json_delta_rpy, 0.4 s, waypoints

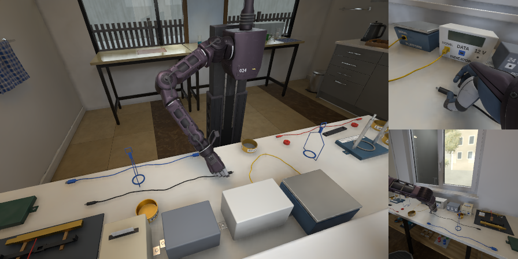R 463 -248 24, 1 54 -84, 100 -1 0, 14, tips 14 21 91, 14 58 91, 5 37 63, -8 34 55, -18 32 50. Base. Camera 925 -493 616, -79 19 -58, 26 97 -4

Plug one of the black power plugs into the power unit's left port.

{"arm": {"position": {"x": -1.6, "y": 10.4, "z": -26.5}, "rotation": {"roll": 0.0, "pitch": -0.4, "yaw": -0.8}, "thumb": {"thumb_x": 0.1, "thumb_y": -0.6, "thumb_z": 0.0}, "index": {"index_x": -0.1, "index_y": 0.3, "index_z": 0.2}, "middle": {"middle_x": 0.0, "middle_y": -0.6, "middle_z": -0.8}, "ring": {"ring_x": 0.0, "ring_y": 0.1, "ring_z": 0.6}, "little": {"little_x": 0.2, "little_y": -0.1, "little_z": 0.0}}, "base": {"forward": 0.2, "left": 0.0, "turn_left": 0.0}}
